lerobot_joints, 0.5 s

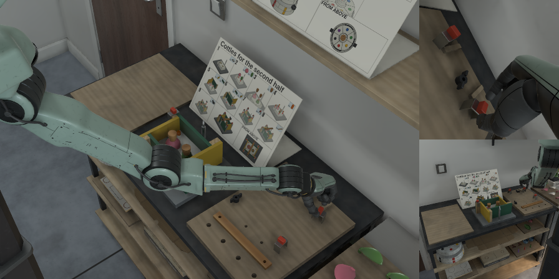R joints 48 45 44 26 -53 -70, 649 -536 84, 6 -33 -94, 99 10 3, 17, tips 19 31 149, 20 82 150, 8 52 89, -13 48 80. Torso joints 764. Camera -315 -942 1434, 51 46 -73, 67 -75 0
{"j1.pos": 48.5, "j2.pos": 45.0, "j3.pos": 43.7, "j4.pos": 25.9, "j5.pos": -53.0, "j6.pos": -69.8, "grip.pos": 15, "thumb_x.pos": 19.4, "thumb_y.pos": 31.0, "thumb_z.pos": 148.6, "index_x.pos": 20.3, "index_y.pos": 81.8, "index_z.pos": 150.4, "middle_x.pos": 7.8, "middle_y.pos": 52.4, "middle_z.pos": 89.4, "ring_x.pos": -13.3, "ring_y.pos": 48.2, "ring_z.pos": 79.6, "t1.pos": 764.4}

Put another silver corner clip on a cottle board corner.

{"j1.pos": 48.5, "j2.pos": 45.2, "j3.pos": 42.3, "j4.pos": 26.3, "j5.pos": -51.9, "j6.pos": -70.5, "grip.pos": 10, "thumb_x.pos": 19.4, "thumb_y.pos": 36.0, "thumb_z.pos": 148.6, "index_x.pos": 20.3, "index_y.pos": 75.8, "index_z.pos": 150.4, "middle_x.pos": 7.4, "middle_y.pos": 52.8, "middle_z.pos": 88.7, "ring_x.pos": -13.3, "ring_y.pos": 48.2, "ring_z.pos": 79.7, "t1.pos": 764.4}
